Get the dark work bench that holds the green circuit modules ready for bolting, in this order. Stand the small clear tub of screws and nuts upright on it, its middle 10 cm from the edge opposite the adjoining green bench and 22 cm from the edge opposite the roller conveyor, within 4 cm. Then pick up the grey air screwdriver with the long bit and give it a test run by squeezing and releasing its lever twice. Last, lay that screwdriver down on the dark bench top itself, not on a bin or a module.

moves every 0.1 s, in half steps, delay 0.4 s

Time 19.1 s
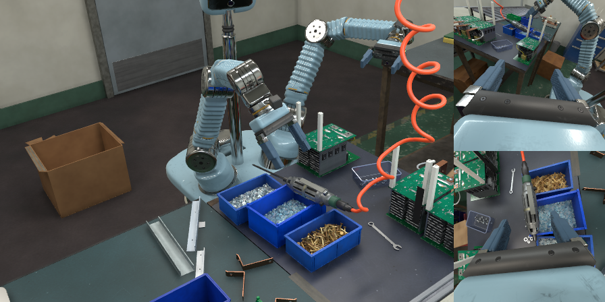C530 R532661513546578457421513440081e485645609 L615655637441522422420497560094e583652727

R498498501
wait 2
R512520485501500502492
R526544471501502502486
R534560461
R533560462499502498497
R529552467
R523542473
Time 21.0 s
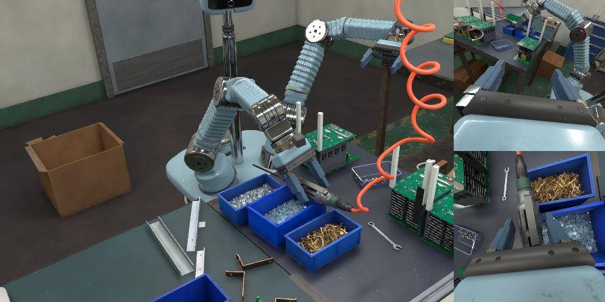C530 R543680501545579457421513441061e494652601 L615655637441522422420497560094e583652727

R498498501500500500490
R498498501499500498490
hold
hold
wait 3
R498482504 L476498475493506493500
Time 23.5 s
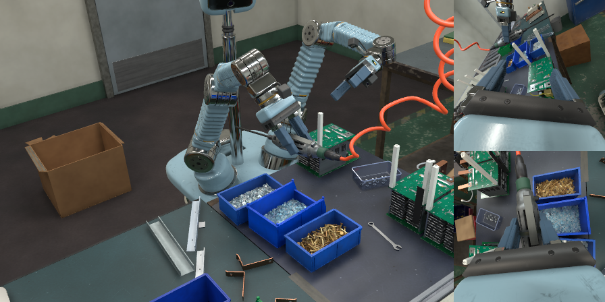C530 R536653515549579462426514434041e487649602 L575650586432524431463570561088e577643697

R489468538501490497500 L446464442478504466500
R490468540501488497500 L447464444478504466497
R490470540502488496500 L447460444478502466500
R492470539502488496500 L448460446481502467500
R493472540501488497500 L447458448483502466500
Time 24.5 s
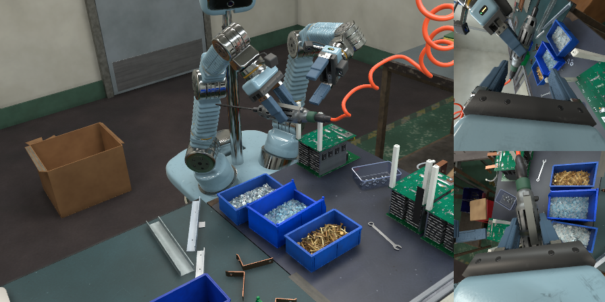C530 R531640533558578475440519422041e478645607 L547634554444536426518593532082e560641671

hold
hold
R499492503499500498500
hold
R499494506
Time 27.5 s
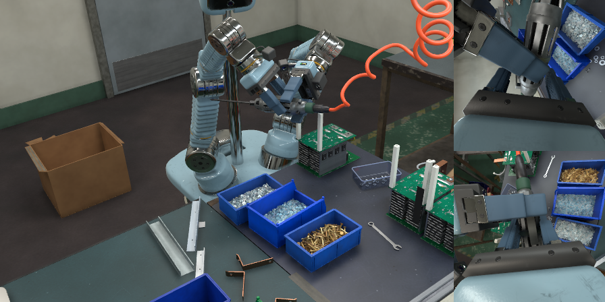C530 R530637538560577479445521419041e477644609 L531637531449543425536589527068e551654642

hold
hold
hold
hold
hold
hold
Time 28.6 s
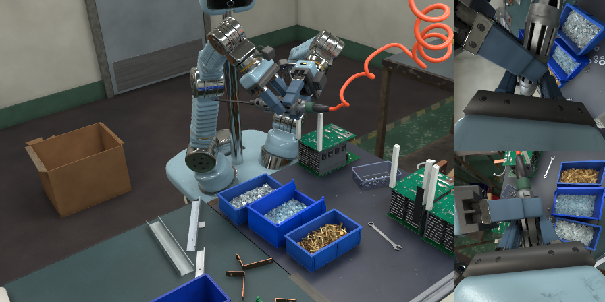C530 R530637538560577479445521419040e477644608 L532637531449543425536589527045e551654642

hold
R498492504
hold
L501496504498500501472
hold
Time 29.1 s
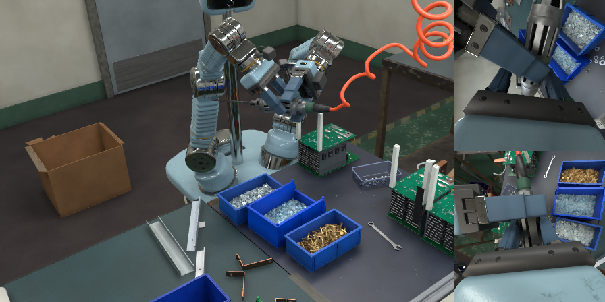C530 R531637538560577479445521419040e477644609 L531637531449543426536589527064e551654642

hold
L499496503
hold
hold
hold
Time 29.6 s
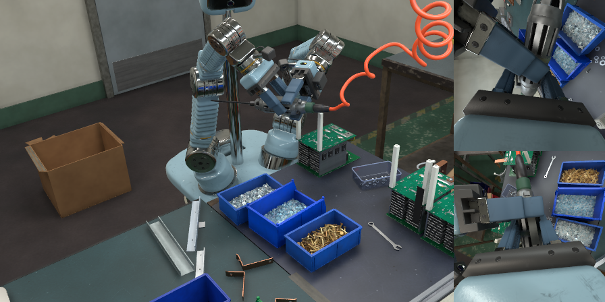C530 R530637538561577479445521419040e476644609 L532637531449543425535590527046e551654642

hold
hold
hold
L499496503500500500519
hold
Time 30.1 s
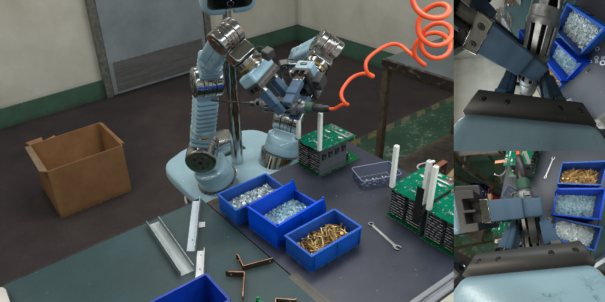C530 R530637538561577479445521419040e476644609 L531637531449543425535590527045e551654642

hold
hold
hold
hold
hold
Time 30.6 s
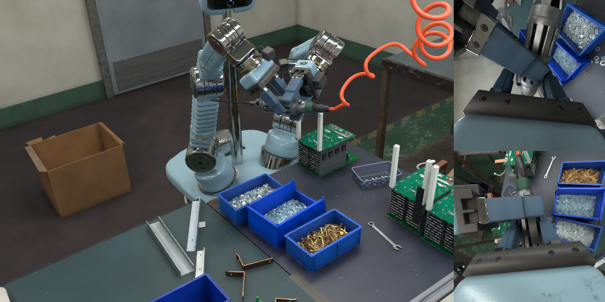C530 R531637538561577479446521419040e476644609 L531637531449543425535590527062e551654642

hold
hold
L520480530500500500516e501488521
L539462560e509472544
L552444583
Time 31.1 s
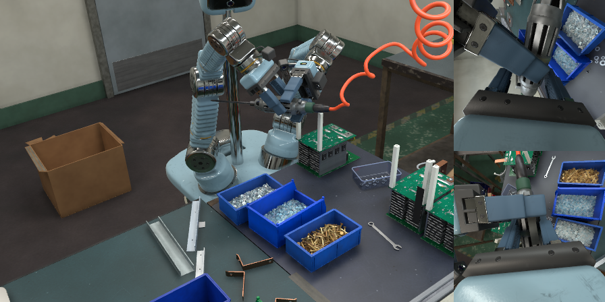C530 R531637538560577479446521419040e477644609 L531637531449543425535590527064e551654642

R501498504 L554440587
R502524492499506503500 L547440579
R504552476501512504500 L536446567
R509574466502516506500 L520464542
R513584461501518509500
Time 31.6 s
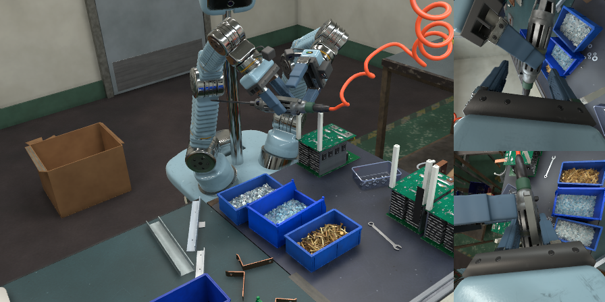C530 R531637538560577479446521419040e477644608 L538631540449542425535590527080e552649650

R520586458502518511500
R528582458504518509500
R541576457503518508500
R553568456502518506500
R562562460502514506500
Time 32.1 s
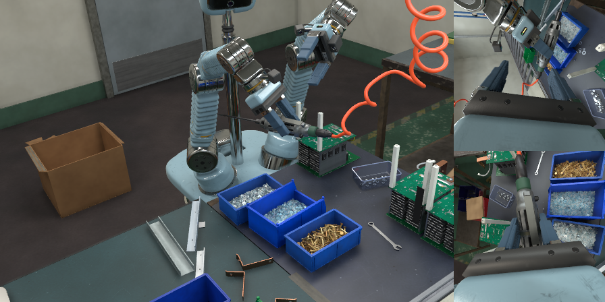C530 R533653531554580474437519425040e477642613 L545621554449543425536589527080e557646656

R566560462502512506500
R563560469502510503500
R557562477501508502500
R543556486
R530548495
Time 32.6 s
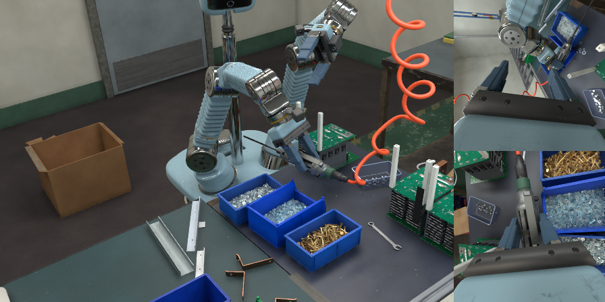C530 R544673520544584470425516435040e490647609 L545621553449543425536589527080e557646656

R518538498
R510530501e521510499
R506522501e518510498
R502516503e511506498
R499504503e505504497
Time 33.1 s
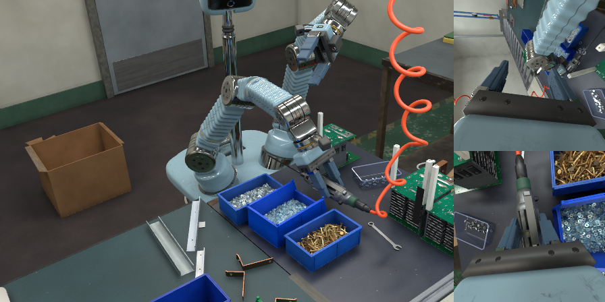C530 R557689514541586468422515440040e501653605 L545621553449543425535590527080e557646656

Re502502496
hold
hold
hold
R498492504501500502500
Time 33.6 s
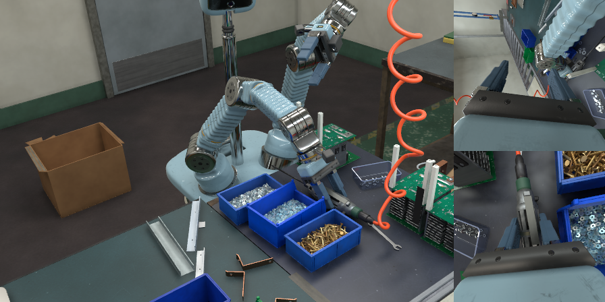C530 R559697514541586468422515440040e504655606 L545621553449543425535590527080e557647656

hold
hold
hold
hold
R499496503500500500518
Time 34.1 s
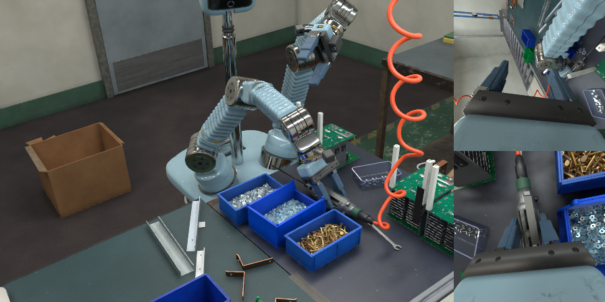C530 R559697514540586468422515440040e504655606 L545621553449543425535590527080e557646656

hold
R499498503
hold
R498490504
R493470507
R485448510
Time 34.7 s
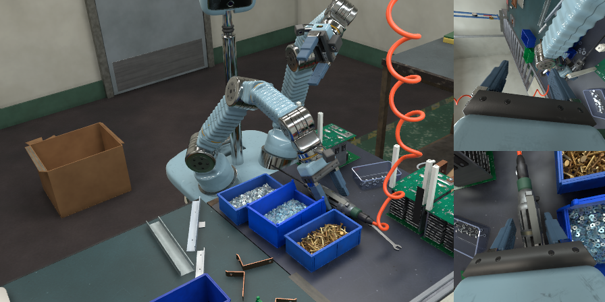C530 R559697514540586468421515440058e504655606 L545620554449543425535590527080e557646656

R477432513
R467422515
R454414518
R444410520500500500505
R438412521
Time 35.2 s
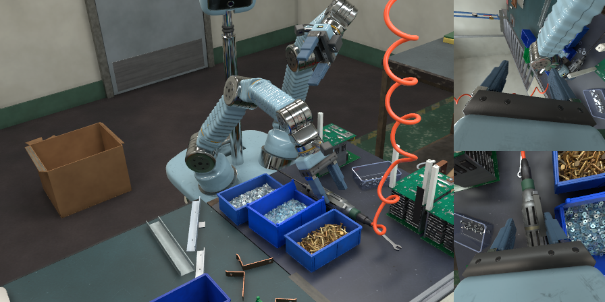C530 R557690515540586468421515440058e503654606 L545621553449543425535590527080e557646656

R437420520
R440430518
R457450514
R477474508
R493492504500500500503
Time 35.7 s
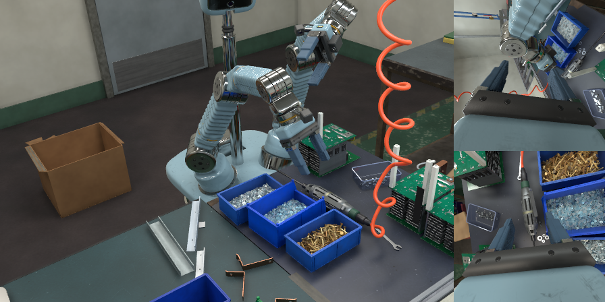C530 R544669519540586468422515440063e495650607 L545621553449543425535590527080e557646656

hold
hold
hold
hold
hold
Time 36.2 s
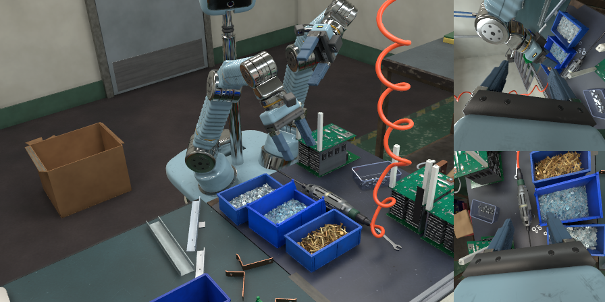C530 R537661521540586468421515440066e489648606 L545621553449543425535590527080e557647656

L499498503
R500496500
hold
hold
hold
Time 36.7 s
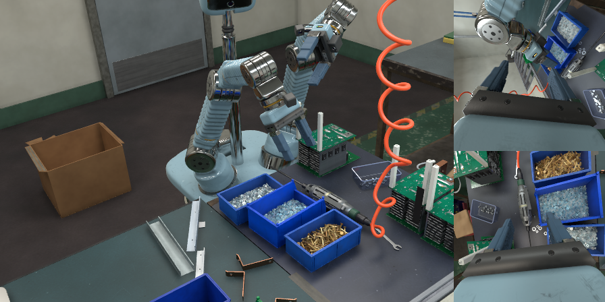C530 R537661521540586468421515440066e489648606 L545621553449543425536590527080e557646656

hold
hold
hold
hold
hold
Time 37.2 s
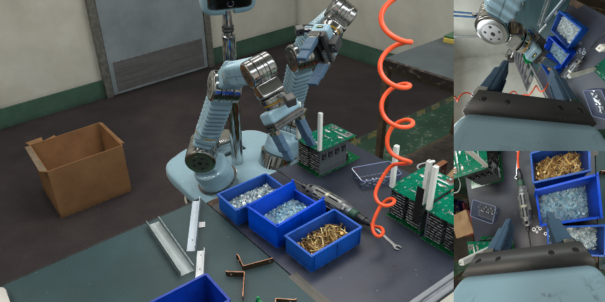C530 R537661521540586468421515440066e489648606 L545621553449543425535590527080e557646656

hold
hold
hold
hold
hold
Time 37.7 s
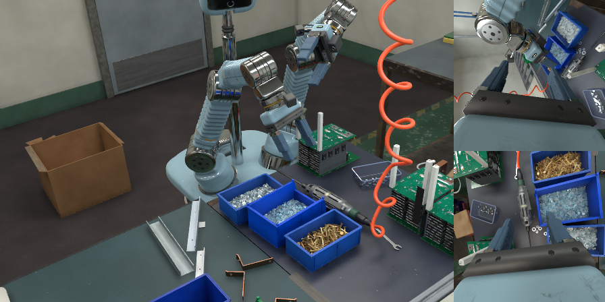C530 R537661521540586468421515440066e489648606 L545621553449543425535590527080e557646656

done
